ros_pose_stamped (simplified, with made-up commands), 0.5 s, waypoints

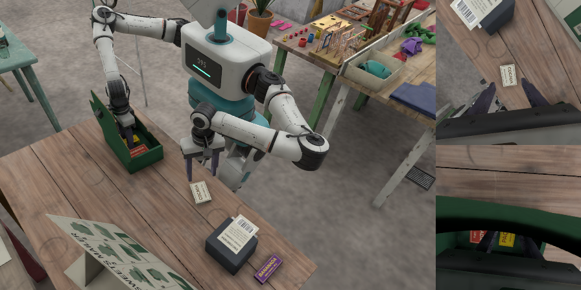R 427 -131 817, 0 0 -100, -6 -100 0, 56. L 349 253 916, 0 0 -100, 92 -38 0, 73. Base. Camera 774 745 1722, -50 -50 -71, -75 66 6
right_pose: {position: {x: 0.4266, y: -0.1313, z: 0.8167}, orientation: {x: 1.000, y: -0.028, z: 0.000, w: 0.001}}
right_gripper: {position: 0.0557}
left_pose: {position: {x: 0.3493, y: 0.2528, z: 0.9164}, orientation: {x: 0.831, y: 0.557, z: 0.001, w: 0.002}}
left_gripper: {position: 0.0729}
base: {forward: 0.0000, left: 0.0000, turn_left: 0.000}

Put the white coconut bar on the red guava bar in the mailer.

right_pose: {position: {x: 0.4266, y: -0.1313, z: 0.9067}, orientation: {x: 1.000, y: -0.027, z: -0.001, w: -0.002}}
right_gripper: {position: 0.0527}
left_pose: {position: {x: 0.3493, y: 0.2528, z: 0.8464}, orientation: {x: 0.831, y: 0.557, z: 0.001, w: 0.002}}
left_gripper: {position: 0.0689}
base: {forward: 0.0005, left: 0.0000, turn_left: 0.001}
